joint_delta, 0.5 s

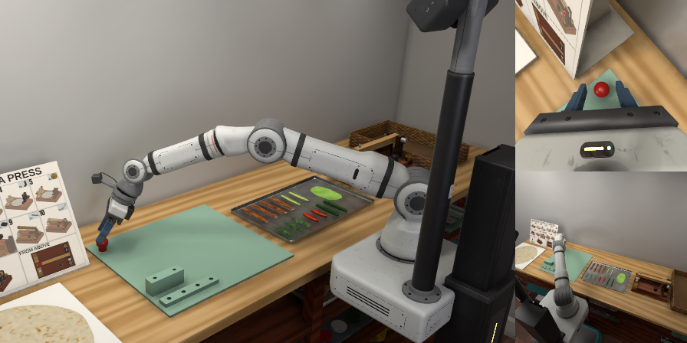R joints -37 69 45 15 38 152, 712 541 63, 28 41 -86, 83 -57 0, 54. Torso joints 560. Base. Camera -612 1223 890, 66 -64 -40, -69 -73 4

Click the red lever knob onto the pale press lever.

R500525496507480491500 B500500500
